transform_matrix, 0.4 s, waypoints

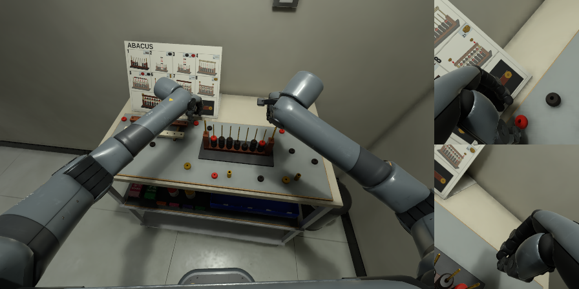R 600 -203 167, 1 0 -100, 100 -9 1, 0, tips 17 41 123, 24 52 125, 6 51 124, -13 40 63. L 728 76 63, 1 0 -100, -88 47 -1, 35, tips 17 -21 123, 26 -72 125, 6 -72 125, -13 -40 67. Camera 125 -2 634, 62 -2 -79, -3 -100 0
right matrix: 0.090 0.996 0.011 0.600 0.996 -0.090 -0.002 -0.203 -0.001 0.011 -1.000 0.167; gripper: 0.000; thumb: 0.017 0.041 0.123; index: 0.024 0.052 0.125; middle: 0.006 0.051 0.124; ring: -0.013 0.040 0.063
left matrix: -0.474 -0.880 0.006 0.728 -0.881 0.474 -0.003 0.076 -0.001 -0.007 -1.000 0.063; gripper: 0.035; thumb: 0.017 -0.021 0.123; index: 0.026 -0.072 0.125; middle: 0.006 -0.072 0.125; ring: -0.013 -0.040 0.067

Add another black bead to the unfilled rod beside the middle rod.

right matrix: 0.087 0.996 0.010 0.608 0.996 -0.087 -0.008 -0.233 -0.007 0.010 -1.000 0.153; gripper: 0.029; thumb: 0.017 0.021 0.123; index: 0.026 0.070 0.125; middle: 0.006 0.071 0.124; ring: -0.013 0.040 0.067
left matrix: -0.474 -0.881 0.006 0.728 -0.881 0.474 -0.003 0.076 -0.001 -0.007 -1.000 0.063; thumb: 0.017 -0.020 0.123; index: 0.026 -0.073 0.125
